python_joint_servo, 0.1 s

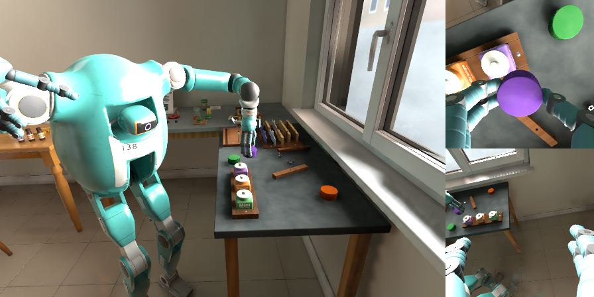R joints 10 81 59 139 115 -81 114, 319 -265 427, 57 52 -64, 59 -80 -12, 126, tips 0 -75 146, 12 74 147, -12 74 147. L joints 32 78 -19 125 -101 94 154, 358 344 115, 0 0 -100, -29 96 0, 47, tips 0 33 145, 12 -30 147, -12 -30 147. Torso joints 455. Base. Camera 851 -380 523, -60 68 -41, 76 64 -5
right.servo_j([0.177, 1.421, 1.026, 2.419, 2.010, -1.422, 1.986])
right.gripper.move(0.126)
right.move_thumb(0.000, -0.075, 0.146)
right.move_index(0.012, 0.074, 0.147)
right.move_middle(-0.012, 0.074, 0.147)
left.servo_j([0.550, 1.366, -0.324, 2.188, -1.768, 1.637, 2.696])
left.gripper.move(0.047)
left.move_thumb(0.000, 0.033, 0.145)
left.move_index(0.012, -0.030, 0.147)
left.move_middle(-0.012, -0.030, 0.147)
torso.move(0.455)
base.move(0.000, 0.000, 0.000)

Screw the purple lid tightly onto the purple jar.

left.servo_j([0.600, 1.304, -0.379, 2.243, -1.807, 1.678, 2.808])
left.gripper.move(0.032)
left.move_thumb(0.000, 0.006, 0.136)
left.move_index(0.012, -0.008, 0.140)
left.move_middle(-0.012, -0.009, 0.140)
